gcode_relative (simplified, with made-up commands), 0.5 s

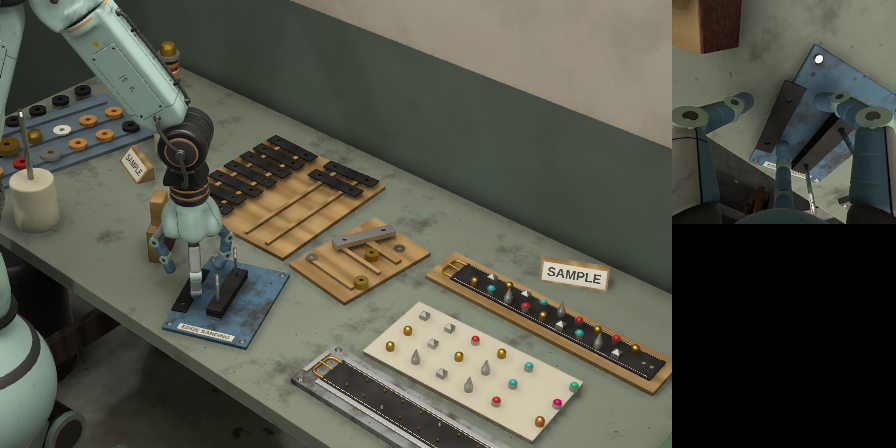R 220 -211 30, 2 1 -100, 30 -95 -1, 70, tips 0 -43 146, 37 22 146, -38 20 146. Base. Camera -756 -1235 1133, 65 49 -58, 62 -78 2

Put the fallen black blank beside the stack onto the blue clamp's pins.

G91 G1 X-8.1 Y-8.7 Z1.3 A-0.4 B0.7 C2.6 S47.2
M100 (thumb) 0.0 7.7 -6.4
M100 (index) -9.2 -4.8 -8.2
M100 (middle) 8.7 -3.7 -8.7
